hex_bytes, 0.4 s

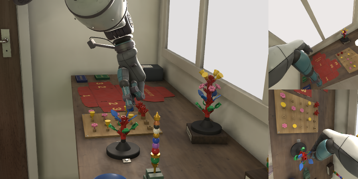R -2 329 989, 2 76 -65, 53 54 65, 0, tips 22 46 154, 26 63 155, 9 56 79. L -212 -74 1424, 0 100 0, -97 0 -24, 119, tips 22 14 152, 30 -130 154, 6 -130 154. Camera 463, 1 27 96, 100 -2 0

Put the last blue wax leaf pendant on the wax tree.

821800850800800800FFF800800800800800800800800800800800800800800800000800800800800800800800800800
